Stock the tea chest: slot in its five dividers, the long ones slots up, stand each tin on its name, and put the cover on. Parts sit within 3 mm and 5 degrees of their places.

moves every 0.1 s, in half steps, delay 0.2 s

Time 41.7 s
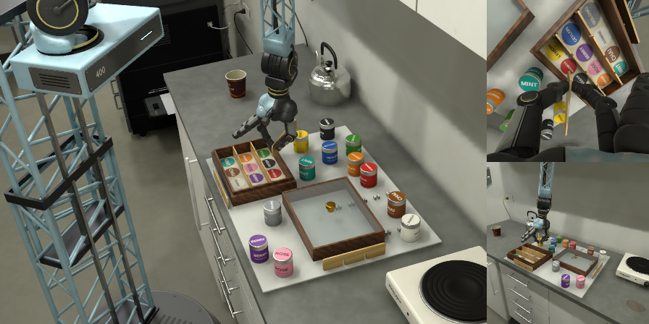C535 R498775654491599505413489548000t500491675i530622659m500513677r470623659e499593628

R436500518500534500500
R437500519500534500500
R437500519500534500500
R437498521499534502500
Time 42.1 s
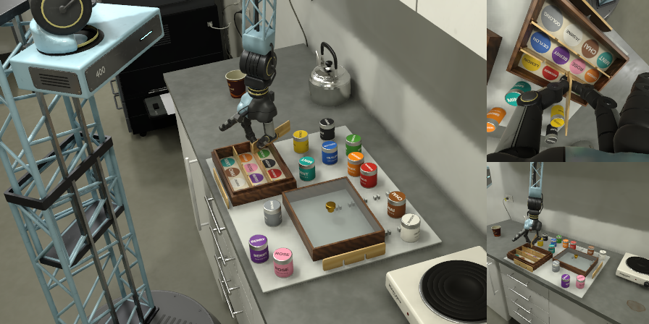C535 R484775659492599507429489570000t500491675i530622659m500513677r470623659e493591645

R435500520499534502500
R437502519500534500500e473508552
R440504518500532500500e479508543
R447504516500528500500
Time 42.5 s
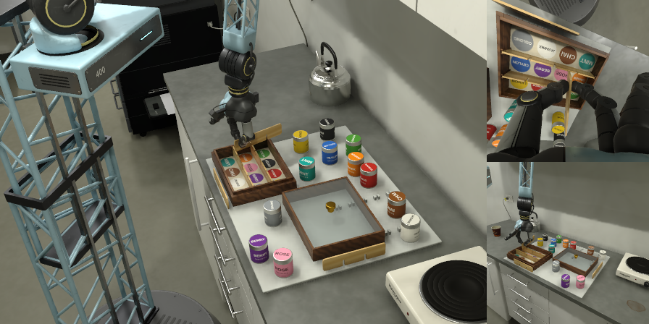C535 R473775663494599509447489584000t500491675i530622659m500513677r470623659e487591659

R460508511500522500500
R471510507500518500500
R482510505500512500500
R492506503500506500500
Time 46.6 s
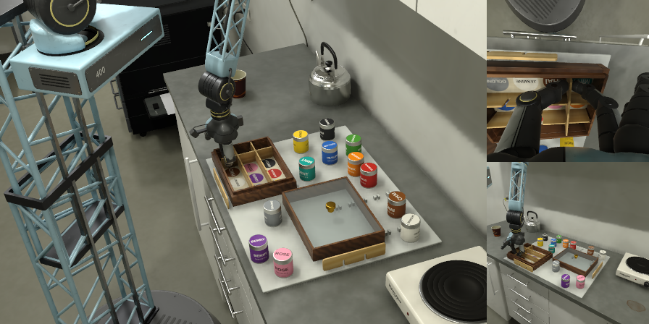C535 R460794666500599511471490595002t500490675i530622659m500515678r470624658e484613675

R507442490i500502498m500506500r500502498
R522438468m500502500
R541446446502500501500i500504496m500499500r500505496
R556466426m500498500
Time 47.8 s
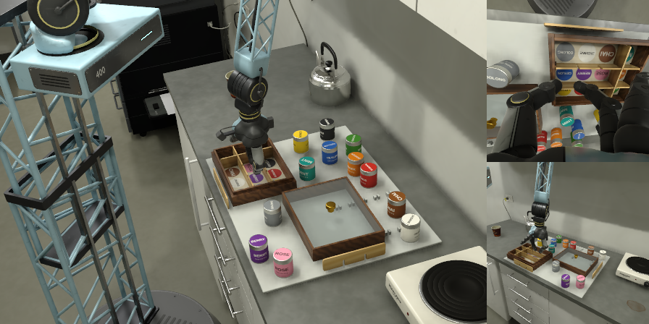C535 R484778632498599513471487595020t500477676i530620661m500521678r470625657e500595626

R553498427
R552500429i500503497
R552500431502500501500i500503497
R550500430i500503497
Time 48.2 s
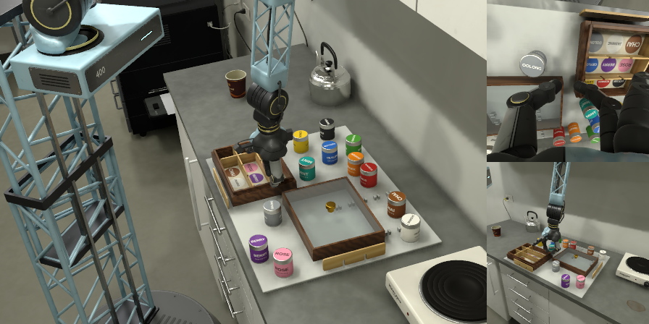C535 R496778615497599515472485595020t500477676i530618663m500521678r470625657e501594597

R551500426
R555500423502502501500i500505496e469518375
R561500419504502502500e462524375
R562500416e460528385
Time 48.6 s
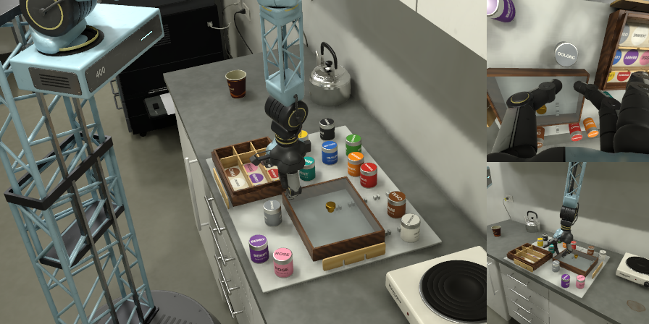C535 R507778599497599515472485595020t500477676i530616665m500521678r470625657e497596570

R564500412504500500500i500505496e460534396
R565500410i500505496e459538404
R565500410502502501500e460540415
R565500410502502501500e464544428
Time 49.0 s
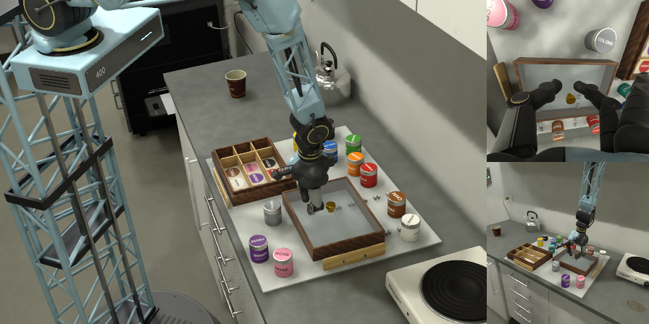C535 R520778581496598517473482595020t500477676i530621660m500521678r470625657e489602546

R563502414e469546441
R557508422502500501500i500502498e476548455
R550512434e485546470
R537520450e491542481
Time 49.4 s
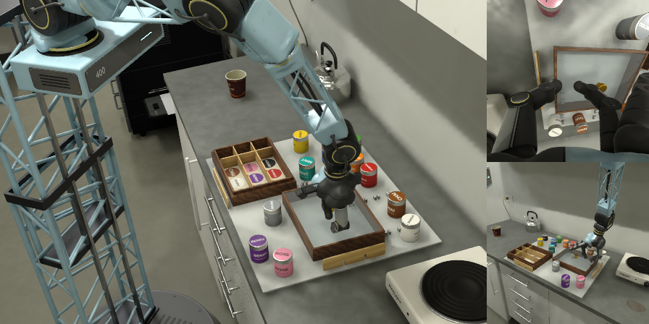C535 R533778561494598519473481594020t500477676i530623659m500521678r470625657e480611529

R523524466501502498500i500503497e496536489
R512520483
R504512495
hold
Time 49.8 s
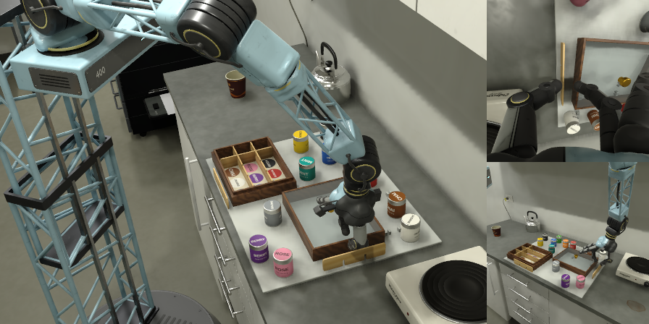C535 R541782550494598520474479594020t500477676i530623659m500521678r470625657e478621524

R499502502
hold
hold
hold
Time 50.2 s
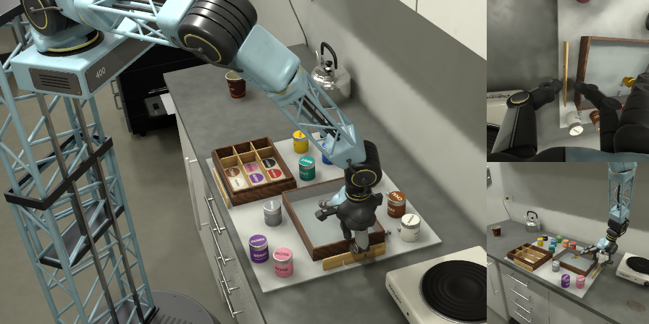C535 R542783549495598520474479594020t500477676i530623659m500521678r470625657e478623524

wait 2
R500506500
R500516500
R497526501
R500534500
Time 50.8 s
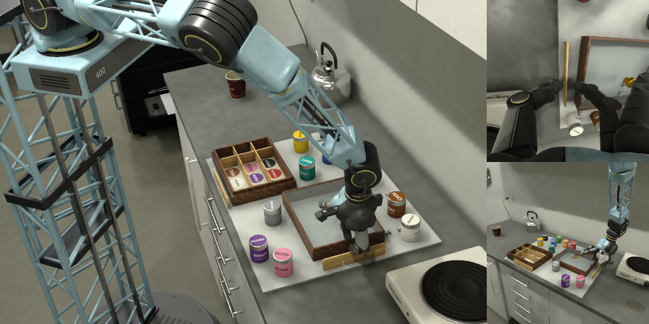C535 R542784549495598520474479594020t500477676i530623659m500521678r470625657e478623524

R500540500500500500500
R498542499
R500534500
R500520500
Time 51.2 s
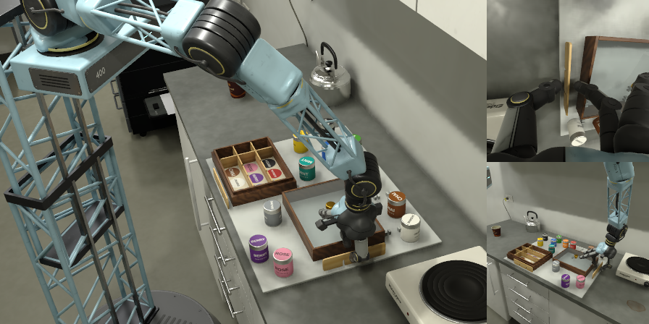C535 R542792550494598520474479594020t500477676i530623659m500521678r470625657e479629525

R500508500
hold
hold
hold
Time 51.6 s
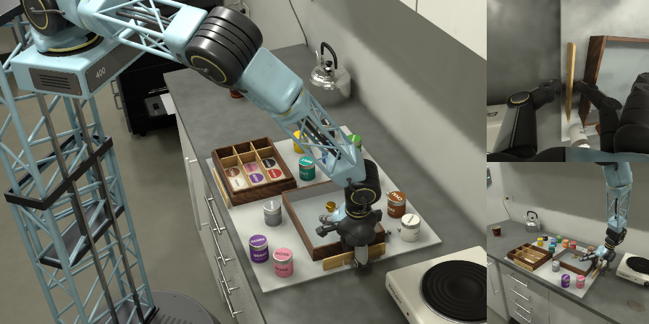C535 R542796549494598520474479594020t500477676i530623659m500521678r470625657e479634525

R500500500t500503500i500502498m500497500
R500502500t500504500m500496500
Rt500504500
Rt500504500m500496500
Rt500504500m500496500
Rt500504500m500496500
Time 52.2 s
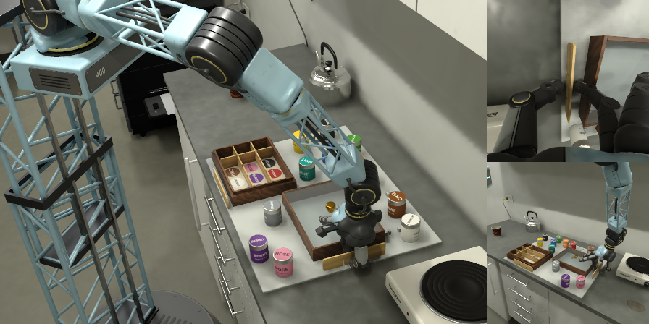C535 R542796549494598520474479594014t500480675i530622660m500518678r470625657e480634526

Rt500504500m500496500
Rt500504500m500496500
Rt500504500m500496500
R500498500t500504500m500496500
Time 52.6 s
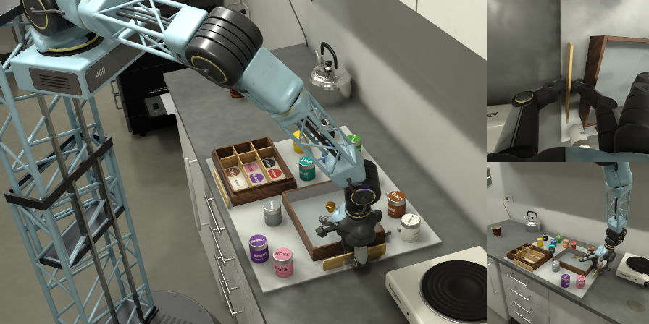C535 R542796549494598520474479594006t500484675i530621660m500513678r470625657e480634526

R500488500t500503499m500495498r500499501
R500476500t500512494i500500499m500480490r500494505
R501456498t500520489i500496503m500468481r500493506
R497442501t500523488i500493505m500465479r500493506
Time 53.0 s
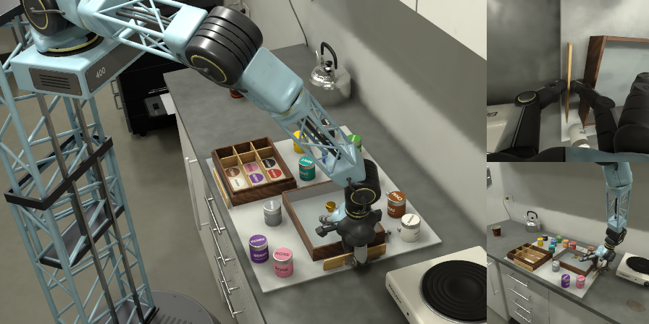C535 R542795549494598520474479594001t500487676i530621660m500511678r470625657e480633526

R490428513i500494505m500465479r500492506
R478426530i500496503r500492506
R463444556499500502500r500492506
R447470577497500501500i500498501r500492505
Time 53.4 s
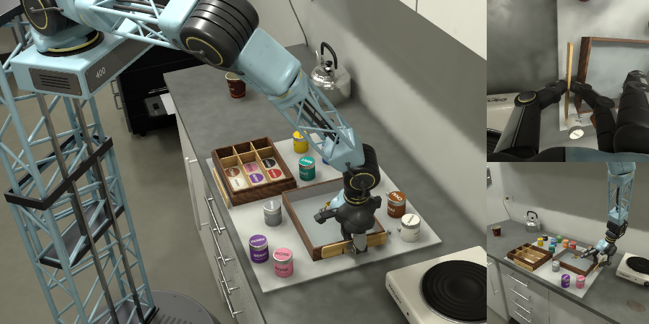C535 R542786550495598520474480594000t500489675i530612668m500509677r470618663e478622525

R441488588r500492505
R440496589497498501500r500492505
R440498589497498501500i500496502r500492504
R440498589498500499500i500495503
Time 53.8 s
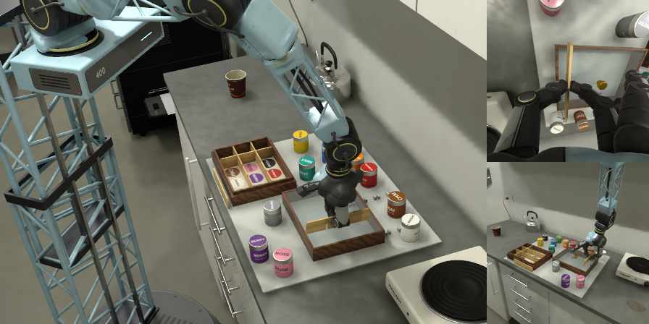C535 R531776565495598518474481595000t500489675i530608670m500509677r470606670e482607532

R440500589498500499500i500494503
R438500589i500495503r500496502
R441498588497500501500
R439498587i500496502r500496501
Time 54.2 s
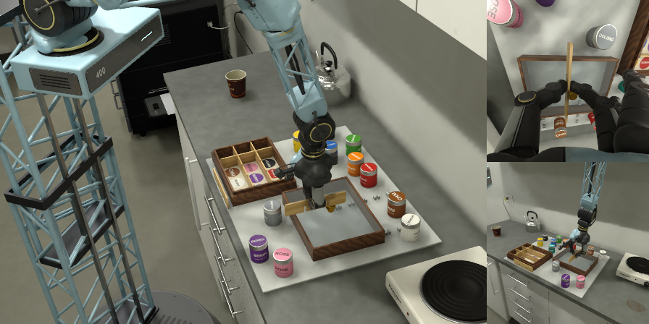C535 R520775582496599517474483595000t500489675i530604672m500509677r470599675e490599550

R441500586497498501500i500498501
R443500582496498500500
R443500582i500499500
R442500584497500501500
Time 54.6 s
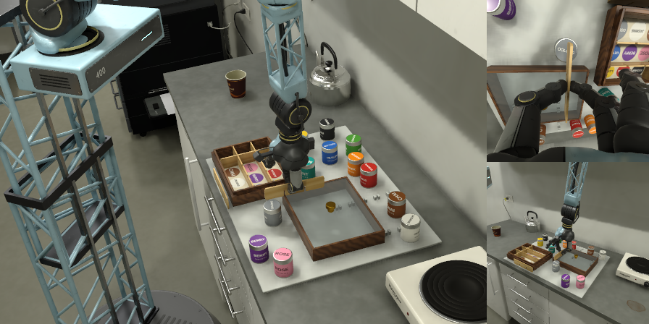C535 R506775603496599515473484595000t500489675i530599675m500509677r470594676e497594575

R441500586497500501500e505496631
R441498586496498498500i500497501e496498636
R443500582496498498500e490500629
R448502576
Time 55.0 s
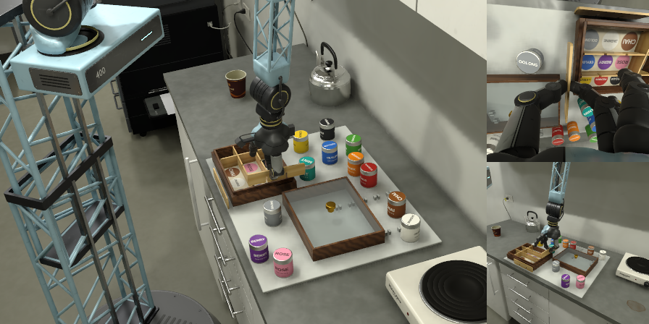C535 R494776622496599513473486595000t500489675i530598675m500509677r470594676e501592603

R456506562497500501500
R468510545498500499500
R478510530
R489510515
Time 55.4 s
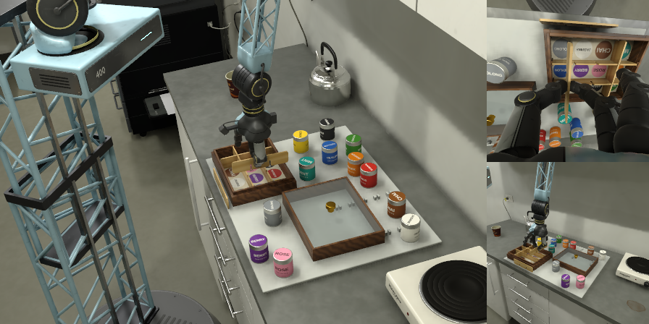C535 R483776638496599511473488596000t500489675i530595676m500509677r470594676e498593628

R496508505
hold
hold
Ri500503499r500503499
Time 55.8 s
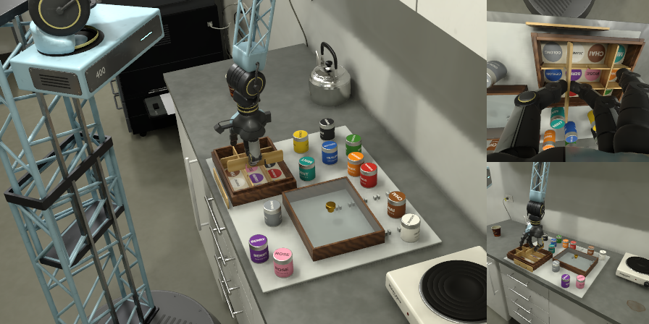C535 R480778642497599511473489596000t500489675i530595676m500509677r470594676e498595635

Ri500515492r500512494
Rr500515492
Ri500514491r500515492
Ri500514490r500514491
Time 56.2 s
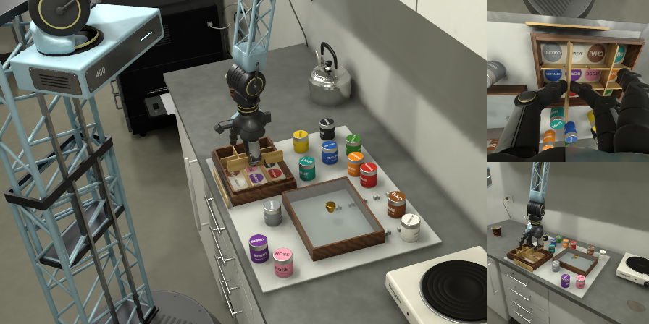C535 R480778642497599511473489596000t500489675i530597675m500509677r470596675e498595635

Ri500514490r500513490
Ri500511491r500512491
Ri500508493
Ri500504496r500505496
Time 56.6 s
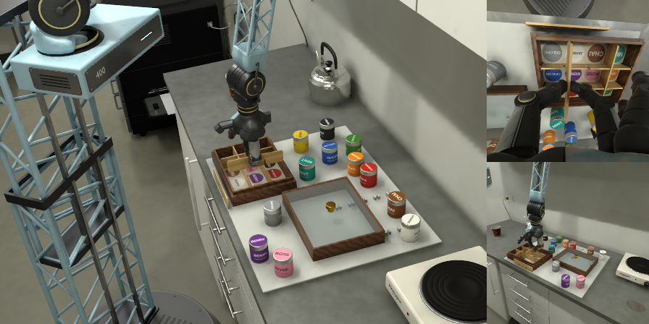C535 R480778642497599511473489596000t500489675i530619662m500509677r470616664e498595635

hold
hold
R499510497502500496500
R501522494501498492500
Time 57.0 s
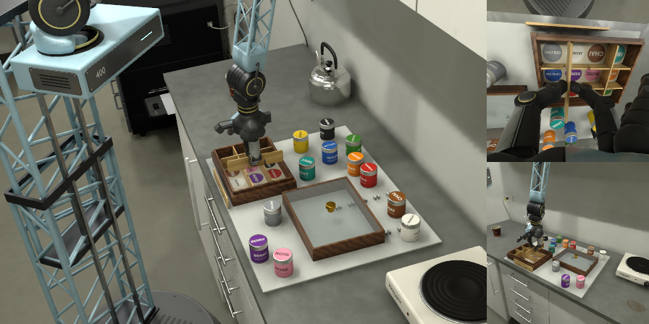C535 R480778642497599511473489596000t500489675i530626656m500509677r470624657e498595635

R500526496
R501522498502500496500
R500518500
R501516498
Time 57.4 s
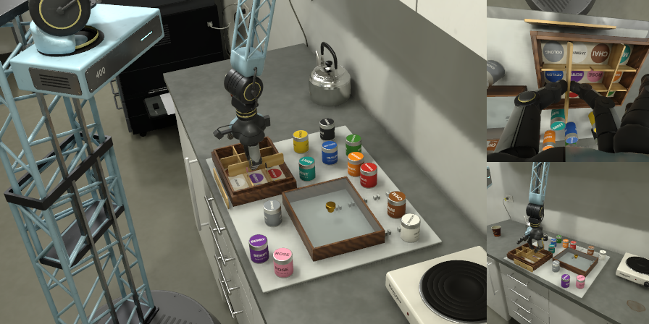C535 R481782642500599511472489595000t500489675i530626655m500509677r470625656e498599637

R500518500
R499518502
R498518499
R498516499
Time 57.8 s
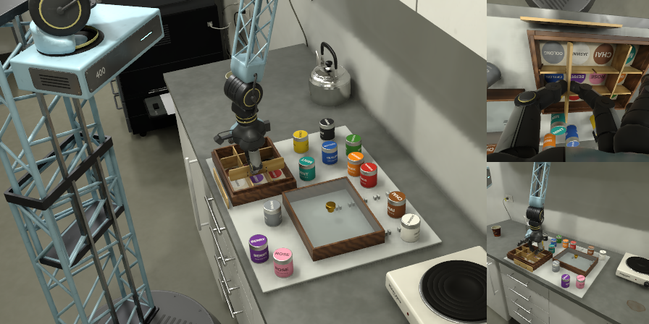C535 R481786641501599512472489595000t500489675i530626655m500509677r470625656e499603637

R498516499
R500516500
R500518500
R500518500
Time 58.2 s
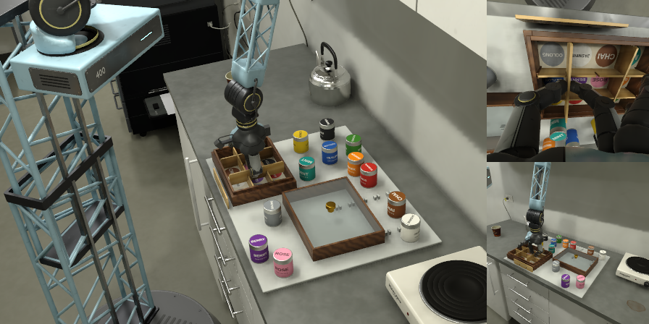C535 R480790641501599512472489595000t500489675i530626655m500509677r470625656e500607638

R500514500
R500510500
hold
hold
